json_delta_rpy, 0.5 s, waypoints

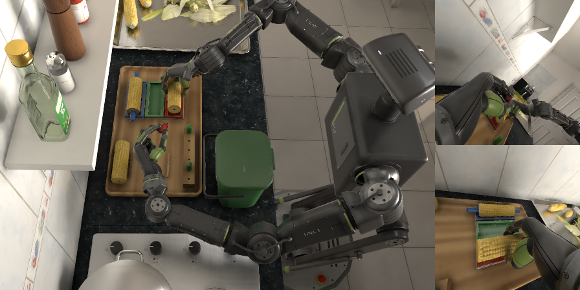R 593 -255 69, 11 23 -97, 84 -54 -3, 39, tips 0 25 122, 24 75 125, 11 84 126, -10 43 56, -22 42 51. L 616 -3 219, -43 -90 4, -89 42 -19, 8, tips 15 -36 124, 23 -57 125, 6 -60 126, -10 -43 56, -22 -42 51. Base. Camera 520 642 1227, -6 -51 -86, -100 -1 7

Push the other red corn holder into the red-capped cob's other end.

{"right": {"position": {"x": 1.7, "y": -13.4, "z": -8.4}, "rotation": {"roll": -3.8, "pitch": -1.8, "yaw": -2.5}, "grip": 0.25, "thumb": {"thumb_x": 8.3, "thumb_y": 26.6, "thumb_z": -7.6}, "index": {"index_x": -1.0, "index_y": -11.5, "index_z": -1.8}, "middle": {"middle_x": -2.4, "middle_y": -18.0, "middle_z": -3.5}, "ring": {"ring_x": -0.1, "ring_y": 0.3, "ring_z": -0.2}, "little": {"little_x": 0.6, "little_y": -0.9, "little_z": 0.8}}, "left": {"position": {"x": -0.3, "y": 0.0, "z": 0.1}, "grip": 0.00, "thumb": {"thumb_x": -0.6, "thumb_y": -18.0, "thumb_z": -6.5}, "index": {"index_x": -1.4, "index_y": 6.9, "index_z": -2.4}, "middle": {"middle_x": 0.2, "middle_y": 11.5, "middle_z": -5.0}, "ring": {"ring_x": 0.2, "ring_y": 0.5, "ring_z": 0.0}, "little": {"little_x": 0.4, "little_y": 0.0, "little_z": 0.0}}}
